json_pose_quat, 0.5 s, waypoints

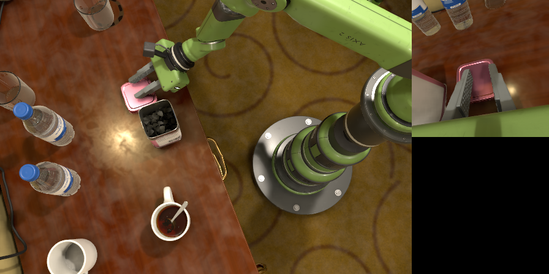R 508 -275 27, 85 1 -53, 1 -100 0, 31. Camera 447 79 935, -6 -20 -98, -94 35 -1
{"arm": {"position": [0.508, -0.275, 0.027], "rotation": [0.004, -0.876, -0.005, -0.483], "gripper": 0.031}}

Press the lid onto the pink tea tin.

{"arm": {"position": [0.497, -0.282, 0.038], "rotation": [0.003, -0.878, -0.001, -0.479], "gripper": 0.032}}
